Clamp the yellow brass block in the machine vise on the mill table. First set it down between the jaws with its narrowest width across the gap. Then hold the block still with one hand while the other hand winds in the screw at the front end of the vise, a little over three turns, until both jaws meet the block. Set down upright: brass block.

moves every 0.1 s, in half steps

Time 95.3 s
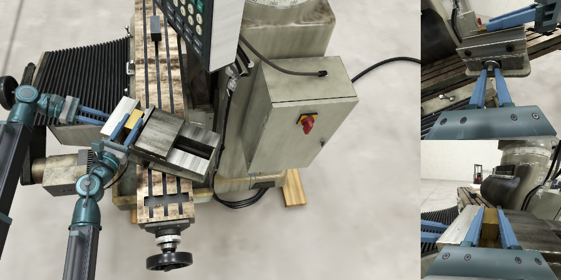C561 R451700379534504594594500466032e433697294 L430719387594534493485520403018e372697365

L501492494581530493500
L501492494593534492500
L502492493596534492500
L504492492596536492500
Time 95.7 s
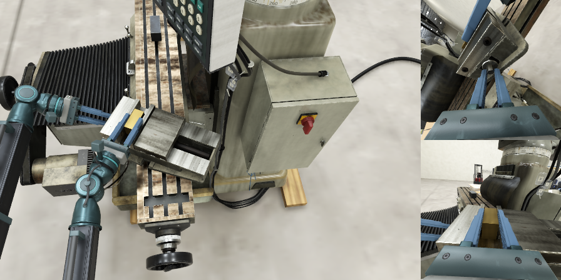C561 R451700379534504594594500466032e433697294 L430719387594533494469577444017e372697365

L501492492580532494510
L501494492545520497506
hold
L502496489
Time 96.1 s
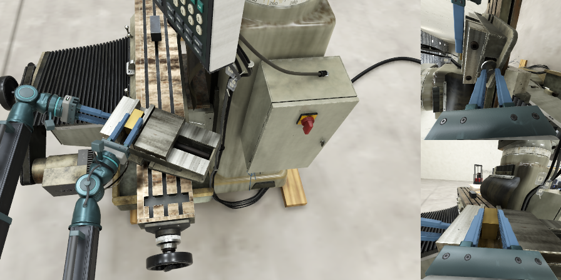C561 R451700379534504594594500466032e433697294 L430718387594533493467590471025e372697365

hold
hold
L499494498487496502500
L496494498449482505500
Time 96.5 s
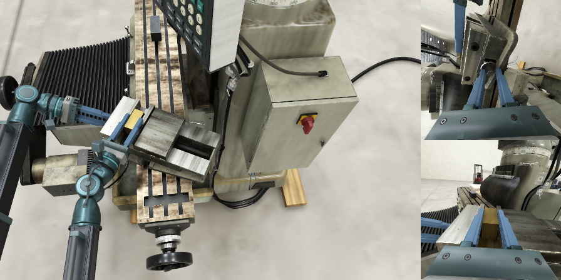C561 R451700379534504594594500466032e433697294 L431719387594533492466586461023e372697365

L495494496421470508500
L496494495410466509500
L499494496407466508500
L501496494407466508500
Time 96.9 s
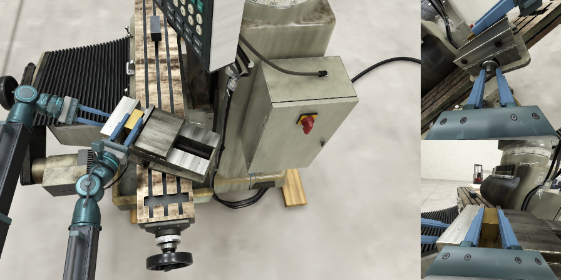C561 R451700379534504594594500466032e433697294 L430719386594534493480538410023e372697365

L504494495423472506477
L504494495461484504500
L502494496488496501500
hold
